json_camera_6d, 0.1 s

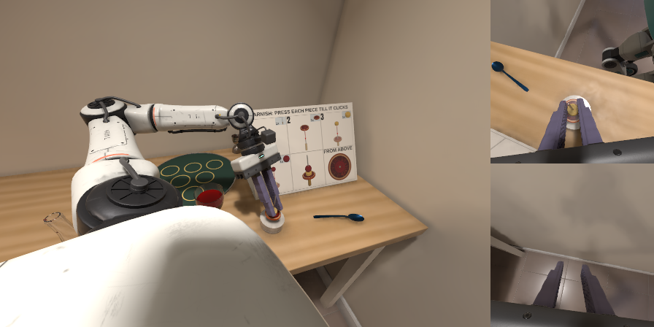R 506 287 -23, 39 69 62, 30 54 -79, 34. L 79 123 449, 35 92 16, -75 38 -54, 19. Base. Head 63 34. Camera 423, 0 -83 -56
{"right": {"position": [0.506, 0.287, -0.023], "rotation": [0.870, -0.494, 0.000, 0.304, 0.536, -0.788], "gripper": 0.034}, "left": {"position": [0.079, 0.123, 0.449], "rotation": [0.559, -0.066, -0.827, -0.752, 0.380, -0.539], "gripper": 0.019}, "base": [0.000, 0.000, 0.000], "head": [1.100, 0.599]}

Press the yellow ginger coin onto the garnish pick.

{"right": {"position": [0.506, 0.287, -0.022], "rotation": [0.870, -0.494, 0.000, 0.304, 0.535, -0.788], "gripper": 0.034}, "left": {"position": [0.079, 0.130, 0.453], "rotation": [0.563, -0.062, -0.824, -0.752, 0.374, -0.543], "gripper": 0.000}, "base": [0.000, 0.000, 0.000], "head": [1.099, 0.599]}
